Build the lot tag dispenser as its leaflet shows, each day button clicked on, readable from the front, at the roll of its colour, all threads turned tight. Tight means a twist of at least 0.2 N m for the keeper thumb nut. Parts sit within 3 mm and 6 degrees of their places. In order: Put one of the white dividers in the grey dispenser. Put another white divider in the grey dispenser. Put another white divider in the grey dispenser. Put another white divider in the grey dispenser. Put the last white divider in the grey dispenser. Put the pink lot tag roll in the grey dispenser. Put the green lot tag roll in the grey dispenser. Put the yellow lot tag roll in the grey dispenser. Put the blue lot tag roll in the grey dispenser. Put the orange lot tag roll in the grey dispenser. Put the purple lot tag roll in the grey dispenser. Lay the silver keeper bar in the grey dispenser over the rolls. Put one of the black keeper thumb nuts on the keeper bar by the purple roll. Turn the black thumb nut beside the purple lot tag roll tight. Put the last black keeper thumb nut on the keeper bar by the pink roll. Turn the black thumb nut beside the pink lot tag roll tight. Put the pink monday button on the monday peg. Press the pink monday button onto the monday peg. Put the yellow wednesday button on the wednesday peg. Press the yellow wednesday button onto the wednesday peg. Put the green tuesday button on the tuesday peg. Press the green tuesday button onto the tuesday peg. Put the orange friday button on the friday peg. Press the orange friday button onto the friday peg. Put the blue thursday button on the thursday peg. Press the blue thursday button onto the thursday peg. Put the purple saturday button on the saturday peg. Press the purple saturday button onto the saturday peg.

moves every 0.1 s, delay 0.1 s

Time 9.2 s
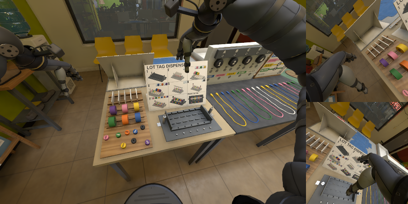C545 R532546351500600500493500600096t515488623i521606624m504606625r487607622l472604602e603530300 L415566341500600500507500400096t515512623i521394624m504394625r487393622l472396602e371562266 E496545

hold
B500500503
B500500510
B500500520
B500500530
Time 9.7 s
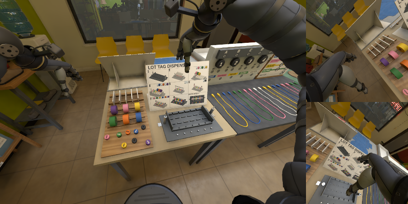C545 R532546351500600500493500600096t515488623i521606624m504606625r487607622l472604602e604530300 L415566341500600500507500400096t515512623i521394624m504394625r487393622l472396602e371562267 E496545

R498500500 L498500499 B500500540
R498500500 B500500548
B500500556
L499500499 B500500563
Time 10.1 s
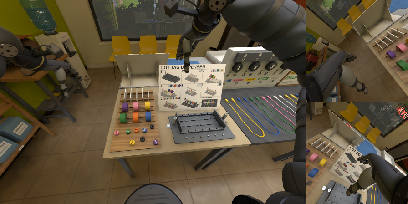C545 R532546351500600500493500600096t515488623i521606624m504606625r487607622l472604602e605530298 L414566341500600500507500400096t515512623i521394624m504394625r487393622l472396602e372561268 E496545

R499499499 B500500569
B500500574
B500500578
R500500500 B500500581
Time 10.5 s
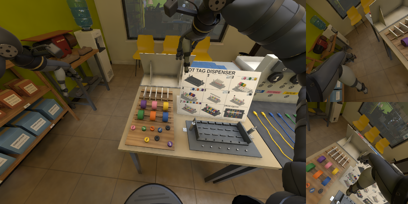C545 R531546351500600500493500600096t515488623i521606624m504606625r487607622l472604602e606529298 L414566340500600500507500400096t515512623i521394624m504394625r487393622l472396602e372562269 E496545

R500500500 B500500582
B500500582
B500500581
B500500578
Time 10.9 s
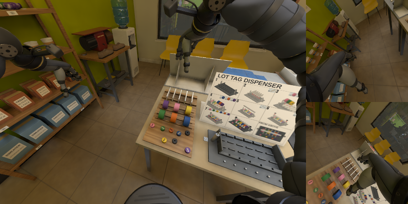C545 R531546351500600500493500600096t515488623i521606624m504606625r487607622l472604602e606530297 L414566340500600500507500400096t515512623i521394624m504394625r487393622l472396602e372562269 E496545

B500500575
B500500570
B500500564
B500500556
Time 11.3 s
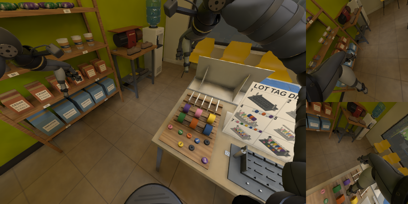C545 R531546351500600500493500600096t515488623i521606624m504606625r487607622l472604602e605530298 L414567340500600500507500400096t515512623i521394624m504394625r487393622l472396602e372562268 E496545

B500500549
B500500541
R502500500 B500500531
L501500500 B500500521
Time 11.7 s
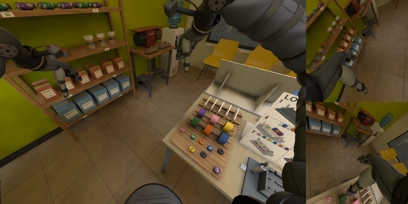C545 R531546351500600500493500600096t515488623i521606624m504606625r487607622l472604602e604530300 L414567340500600500507500400096t515512623i521394624m504394625r487393622l472396602e371562267 E496545

L502500501 B500500511
R502500499 B496500504
B484500500
R501499498 B468500499
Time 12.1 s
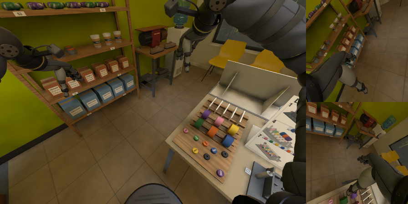C545 R532546351500600500493500600096t515488623i521606624m504606625r487607622l472604602e603529300 L415567341500600500507500400096t515512623i521394624m504394625r487393622l472396602e371561265 E496545

B455500499
B449500500
L501497496 B448500500
B455500500
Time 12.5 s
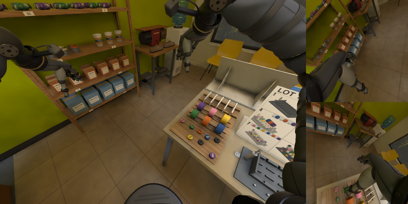C545 R532545351500600500493500600096t515488623i521606624m504606625r487607622l472604602e603530304 L414566341500600500507500400096t515512623i521394624m504394625r487393622l472396602e371562270 E496545

B468500500
B484500500
B496500497
B501500492
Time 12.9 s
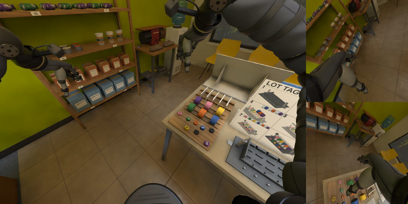C545 R532545351500600500493500600096t515488623i521606624m504606625r487607622l472604602e603530302 L415566341500600500507500400096t515512623i521394624m504394625r487393622l472396602e371562267 E496545

B501500484
B500500477
B500500470
B500500464
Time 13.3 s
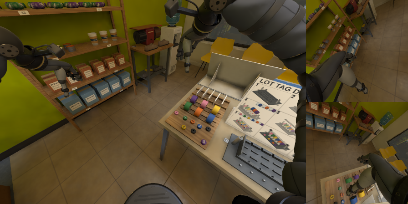C545 R532546351500600500493500600096t515488623i521606624m504606625r487607622l472604602e603530302 L415567341500600500507500400096t515512623i521394624m504394625r487393622l472396602e370562265 E496545

R501500501 B500500457
L501500502 B500500451
B500500445
R502500499 B500500440
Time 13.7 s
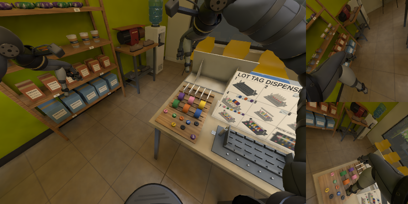C545 R532546351500600500493500600096t515488623i521606624m504606625r487607622l472604602e602530302 L415566341500600500507500400096t515512623i521394624m504394625r487393622l472396602e370562263 E496545

L501500499 B500500436
B500500431
B500500427
L501500500 B500500423
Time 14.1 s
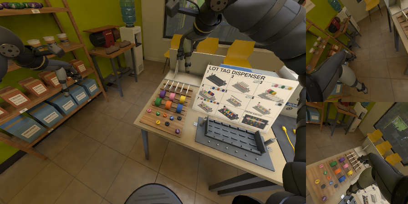C545 R532546351500600500493500600096t515488623i521606624m504606625r487607622l472604602e602530303 L415567341500600500507500400096t515512623i521394624m504394625r487393622l472396602e370562262 E496545

R501499499 B500500420
B500500418
B500500416
L500499500 B500500415
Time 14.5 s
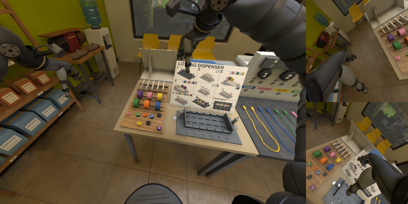C545 R532546351500600500493500600096t515488623i521606624m504606625r487607622l472604602e601530303 L415567341500600500507500400096t515512623i521394624m504394625r487393622l472396602e370562262 E496545

B500500414
B500500414
B500500414
B500500416
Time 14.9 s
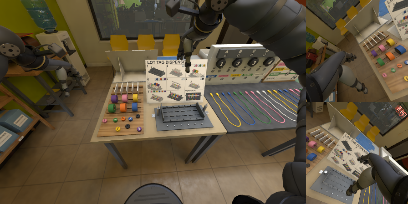C545 R532546351500600500493500600096t515488623i521606624m504606625r487607622l472604602e601530303 L415566341500600500507500400096t515512623i521394624m504394625r487393622l472396602e370562262 E496545

R500500499 B500500418
B500500420
B500500422
B500500426
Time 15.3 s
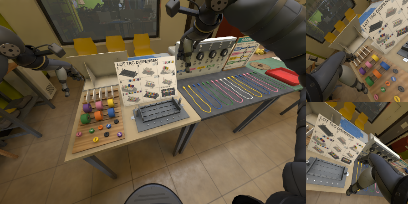C545 R532546351500600500493500600096t515488623i521606624m504606625r487607622l472604602e601530303 L415566341500600500507500400096t515512623i521394624m504394625r487393622l472396602e370562263 E496545

B500500430
B500500435
L499500499 B500500440
R499500500 B500500445
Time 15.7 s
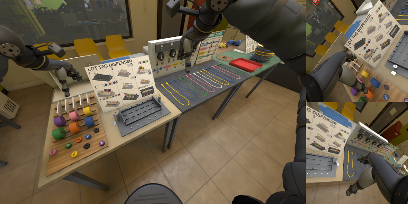C545 R532546351500600500493500600096t515488623i521606624m504606625r487607622l472604602e602530302 L415566341500600500507500400096t515512623i521394624m504394625r487393622l472396602e370562264 E496545

B500500450
B500500456
B500500463
L499500499 B500500470
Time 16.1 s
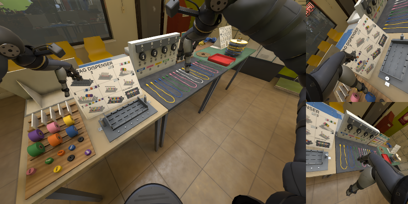C545 R532546351500600500493500600096t515488623i521606624m504606625r487607622l472604602e602530302 L415566341500600500507500400096t515512623i521394624m504394625r487393622l472396602e370562264 E496545

B500500477
R498499500 B500500484
L499500499 B500500490
hold
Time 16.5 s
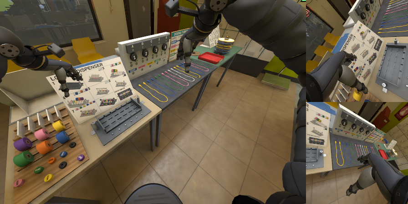C545 R532546351500600500493500600096t515488623i521606624m504606625r487607622l472604602e603530301 L415566341500600500507500400096t515512623i521394624m504394625r487393622l472396602e371562266 E496545

hold
hold
E505500
E525500
E556501
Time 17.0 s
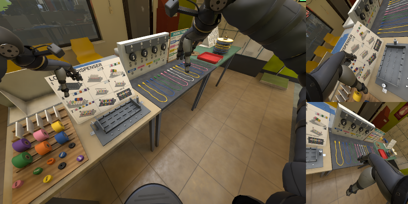C545 R532545351500600500494500600096t515488623i521606624m504606625r487607622l472604602e604530300 L415566341500600500506500400096t515512623i521394624m504394625r487393622l472396602e371562266 E496545

E591502
E617502
E631502
E628502
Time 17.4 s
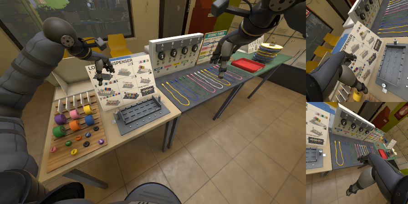C545 R569545335500600500525500597096t515488623i521606624m504606625r487607622l472604602e621530265 L454566362500600500475500403096t515512623i521394624m504394625r487393622l472396602e389561305 E514545

L501500500 E609502
E576502
hold
R500500499
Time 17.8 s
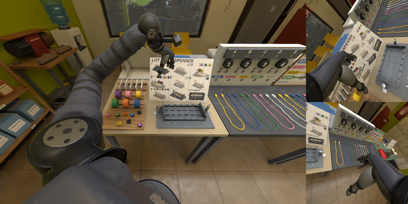C546 R611545291500600500568500574096t515488623i521606624m504606625r487607622l472604602e624529204 L523566369500600500432500426096t515512623i521394624m504394625r487393622l472396602e439561349 E542545

hold
hold
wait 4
Li501500500r500508501l500501501
Li502500500m501500500r500538496l502520507
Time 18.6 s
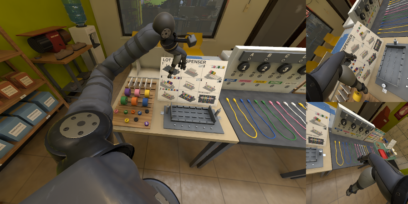C546 R615545284500600500572500569096t515488623i521606624m504606625r487607622l472604602e622529197 L532566367500600500428500431096t515512623i521394624m504394625r487393622l472396602e446561352 E546545

Li502500500m502500500r502563471l505552499
Lr502554450l507563471
Lr502528451l505543452
Li501500500r501505472l502514460
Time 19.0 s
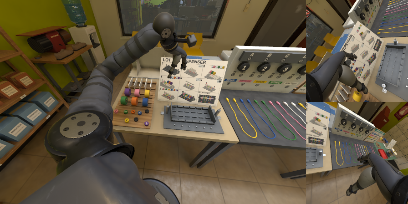C546 R615545284500600500572500569096t515488623i521606624m504606625r487607622l472604602e622529197 L532566367500600500428500431096t515512623i523394624m506394625r489455595l477447601e446561352 E546545

Ll500500484
Lr500500497l501500497
R504500496 L494502503501502501500t500492501i500511501m500508500l501500497
R512500488 L485506509502505501500t500488501i500515501m500512500r500500499
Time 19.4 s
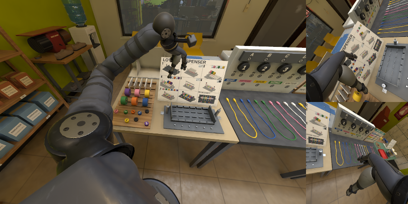C546 R615545284500600500572500569096t515488623i521606624m504606625r487607622l472604602e622529197 L532566367500600500428500431096t515512623i524395624m506394625r490460567l479462562e446561352 E546545

R520500479 L477510514502507502500t500488501i500514500m500512500l500499498
R525499473 L473512516502508502500t500488500i500511500m500512500
R527499472 L472512517503508502500t500487500i500512500m500512500
R525500474 L472512517504508503500t500487500i500513500m500512500
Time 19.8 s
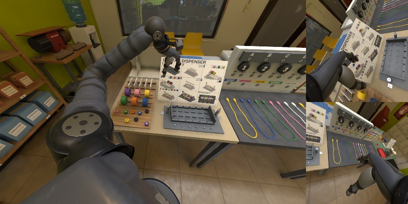C546 R622545276500600500572500569096t515488623i521606624m504606625r487607622l472604602e623532188 L523570372497600503422500438074t515499624i524411625m506408625r490460566l479461560e436561349 E546545

R520500479 L473513517504508503500t500488500i500512500m500512500
R515500485 L472513518503508502500t500489500i500512500m500512500
R509500490 L471513518503508502500t500490500i500512500m500512500
L472513518503508502500t500491500i500505500m500512500
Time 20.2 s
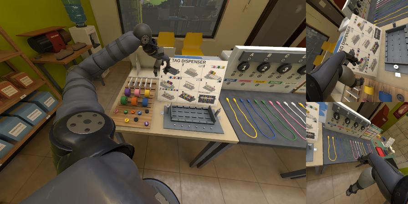C546 R631545267500600500572500569096t515488623i521606624m504606625r487607622l472604602e623535179 L511576380494599509415500448044t515483624i524427625m506423625r490460566l479461560e423559343 E546545

L472513518504508502500t500491500i500505500m500505500
L472513518504509501500t500495500i500503500m500505500
L473512518504509501500t500496500m500504500
L473512518504508501500t500499500m500501500
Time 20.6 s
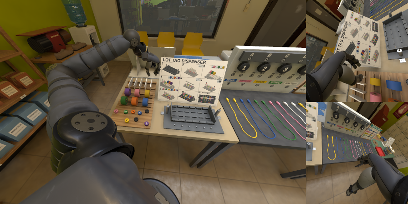C546 R632545266500600500572500569096t515488623i521606624m504606625r487607622l472604602e623536178 L499581388493599515409500459024t515473624i524435626m506433625r490460566l479461560e413553336 E546545

R501500500 L474513519503508502500t501490497i499505498m500504498r500500499l500500499
L474513521503508501500t500498500i500501500m500501500r500499500l501500500
L475513522504508501500t500493498i499504499m500505499r500500499l500500499
L475513522505508501500t501488496i499506498m500507497r500500497l501500497
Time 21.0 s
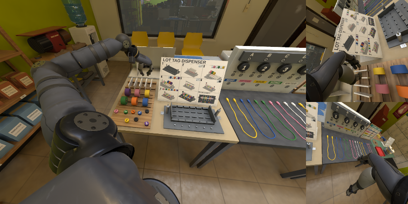C546 R632545266500600500572500569096t515488623i521606624m504606625r487607622l472604602e623536178 L488587397494598520405500470014t516467623i523439624m506437624r490460566l479461559e408549331 E546545

L476513522504509501500t500502501i500498501m500499501r500500501l500500501
L475513522504509501500i501496501m500496501r500500501l500500501
L476513523504508501500t499509503
L476513523504508501500
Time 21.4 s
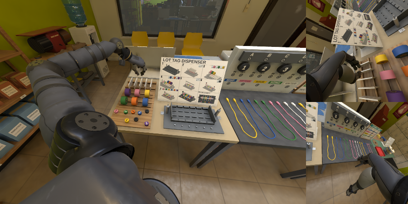C546 R632545266500600500572500569096t515488623i521606624m504606625r487607622l472604602e623536178 L478592407496596527402500483013t516466624i523439625m506438625r490460566l479461559e407548330 E546545

L476513522504509501500
L476513522505509501500
L476513523505508500500
L476513523504508500500
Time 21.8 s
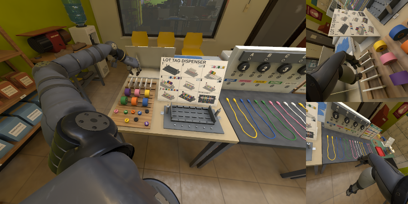C546 R632545266500600500572500569096t515488623i521606624m504606625r487607622l472604602e623536178 L467598417498594533400500495018t515469624i524437625m506436625r490460566l478461559e409551332 E546545

L477515522504508500500
L479518520504508500500
L483523516503506501500
L488527512502504501500
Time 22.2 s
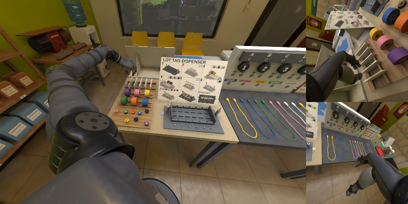C546 R632545266500600500572500569096t515488623i521606624m504606625r487607622l472604602e623536178 L458604426503592539400501507018t515469624i524437625m506436625r490460566l478461559e414556337 E546545

L493526507
L496521503501501500500
L499513501
hold
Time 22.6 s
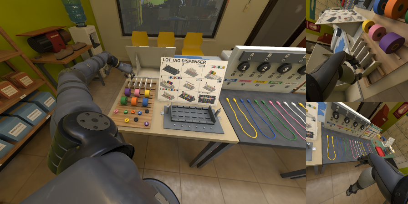C546 R632545266500600500572500569096t515488623i521606624m504606625r487607622l472604602e623536178 L454615430505591540401500511018t515469624i524437625m506436625r490460566l478461559e418561339 E546545

hold
L500500499
hold
hold
